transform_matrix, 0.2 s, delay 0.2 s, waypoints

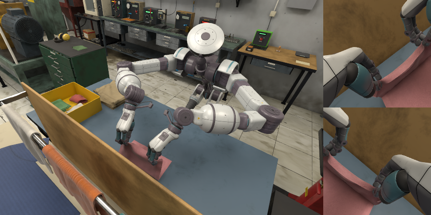R 923 -21 131, 12 3 -99, 96 23 12, 0, tips 23 53 151, 29 73 155, 6 68 152. L 910 167 128, 14 -2 -99, -98 13 -14, 0, tips 23 -51 151, 30 -72 154, 6 -70 154. Base. Camera 1312 462 825, -65 -45 -61, -60 80 5
right matrix: -0.236 0.964 0.119 0.923 0.972 0.234 0.034 -0.021 0.005 0.124 -0.992 0.131; gripper: 0.000; thumb: 0.023 0.053 0.151; index: 0.029 0.073 0.155; middle: 0.006 0.068 0.152
left matrix: -0.136 -0.981 0.141 0.910 -0.991 0.134 -0.023 0.167 0.004 -0.143 -0.990 0.128; gripper: 0.000; thumb: 0.023 -0.051 0.151; index: 0.030 -0.072 0.154; middle: 0.006 -0.070 0.154
base: 0.000 0.000 0.000

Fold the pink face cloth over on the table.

right matrix: -0.235 0.966 0.106 0.923 0.972 0.233 0.029 -0.021 0.003 0.110 -0.994 0.129; thumb: 0.024 0.074 0.142; index: 0.029 0.053 0.147; middle: 0.006 0.063 0.150
left matrix: -0.135 -0.982 0.132 0.910 -0.991 0.133 -0.020 0.167 0.002 -0.133 -0.991 0.126; thumb: 0.024 -0.072 0.142; index: 0.029 -0.054 0.147; middle: 0.006 -0.063 0.150
